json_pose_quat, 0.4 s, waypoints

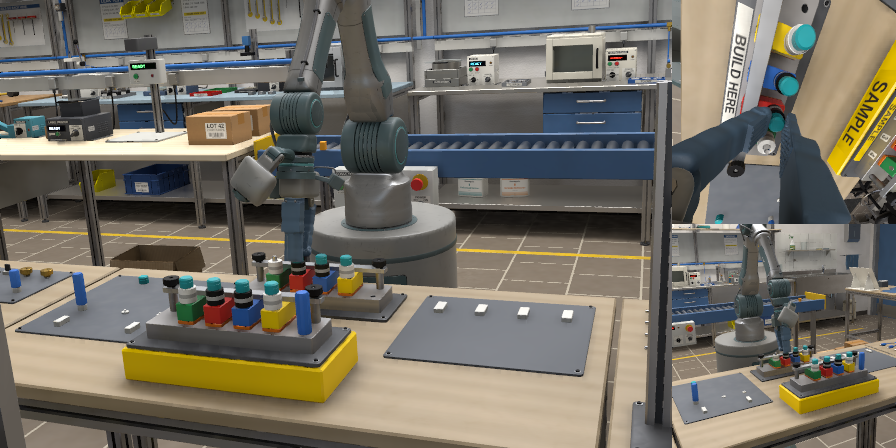R 456 -87 95, 21 -4 -98, 96 -15 22, 18. Base. Camera 1765 273 496, -95 -20 -25, -19 98 -6
{"arm": {"position": [0.456, -0.087, 0.095], "rotation": [0.085, 0.756, 0.645, 0.067], "gripper": 0.018}, "base": [0.000, 0.000, 0.000]}

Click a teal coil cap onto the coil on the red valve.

{"arm": {"gripper": 0.033}}
